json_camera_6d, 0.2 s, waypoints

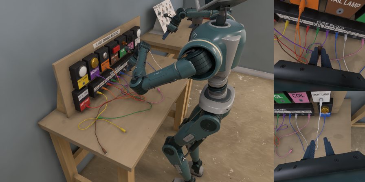R 204 -403 1568, -48 63 61, 23 -58 78, 28. L -53 -147 1395, -46 55 70, 48 -51 72, 12. Base. Camera 882, -1 -81 -59
{"right": {"position": [0.204, -0.403, 1.568], "rotation": [-0.844, -0.519, -0.134, 0.233, -0.581, 0.779], "gripper": 0.028}, "left": {"position": [-0.053, -0.147, 1.395], "rotation": [-0.747, -0.664, 0.026, 0.477, -0.509, 0.716], "gripper": 0.012}, "base": [0.000, 0.000, 0.000]}

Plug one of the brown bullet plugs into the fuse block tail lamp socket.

{"right": {"position": [0.204, -0.403, 1.568], "rotation": [-0.844, -0.519, -0.134, 0.233, -0.581, 0.780], "gripper": 0.028}, "left": {"position": [-0.053, -0.147, 1.395], "rotation": [-0.748, -0.664, 0.026, 0.477, -0.509, 0.717], "gripper": 0.000}, "base": [0.000, -0.026, 0.000]}
